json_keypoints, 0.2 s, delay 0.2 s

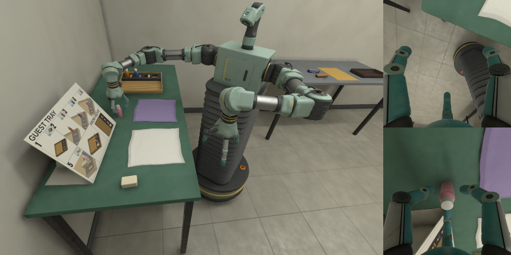R 495 -567 61, 0 0 -100, 0 100 0, 58, tips 0 -38 147, 32 18 147, -32 19 147. L 524 132 169, 0 0 -100, 0 -100 0, 142, tips 0 82 147, 71 -41 147, -71 -41 147. Base. Camera 1070 282 715, -68 -37 -64, -54 84 7
{"right": {"points": [495.5, -566.6, 180.9, 495.1, -605.8, 60.9, 494.8, -527.5, 60.9], "thumb": [0.0, -37.6, 146.9], "index": [31.9, 18.4, 146.5], "middle": [-32.0, 18.6, 146.8]}, "left": {"points": [523.8, 131.5, 289.3, 523.6, 50.7, 169.1, 523.5, 212.8, 169.4], "thumb": [0.0, 82.0, 146.6], "index": [71.1, -41.0, 146.5], "middle": [-71.1, -41.0, 146.5]}, "base": [0.0, 0.0, 0.000]}

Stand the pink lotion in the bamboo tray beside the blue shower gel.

{"right": {"points": [495.5, -566.7, 179.8, 495.2, -601.0, 59.9, 494.9, -532.7, 59.8], "thumb": [0.0, -31.7, 146.9], "index": [27.9, 16.4, 146.5], "middle": [-27.1, 15.7, 146.8]}, "left": {"points": [523.7, 131.4, 289.3, 523.5, 50.4, 169.3, 523.4, 212.5, 169.4]}, "base": [-0.1, -0.1, 0.000]}
